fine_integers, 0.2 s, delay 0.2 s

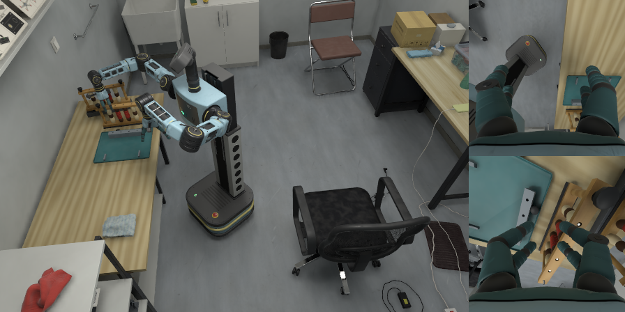R 377 -571 983, 0 0 -100, -23 -97 0, 36, tips 19 -26 131, 19 26 131, -19 26 132, -19 -26 131. L 349 37 1126, 0 0 -100, 81 -59 0, 112, tips 19 66 131, 19 -66 131, -19 -66 131, -19 66 131. Base. Camera 784 1250 2262, -41 -54 -74, -76 65 -5
37739,-57120,98330,31192,-3678,-28,3630,1899,-2617,13129,1857,2634,13113,-1857,2585,13151,-1857,-2583,13148,34885,3652,112611,27990,14247,-22,11170,1855,6609,13105,1857,-6607,13105,-1857,-6607,13105,-1857,6614,13101,0,0,0

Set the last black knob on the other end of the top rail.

37634,-56255,97810,31364,1710,-47,3630,1897,-2621,13126,1857,2678,13090,-1857,2617,13154,-1857,-2607,13154,34882,3650,112615,27989,14247,-17,11170,1855,6610,13104,1857,-6607,13105,-1857,-6607,13104,-1857,6614,13101,2,1,2
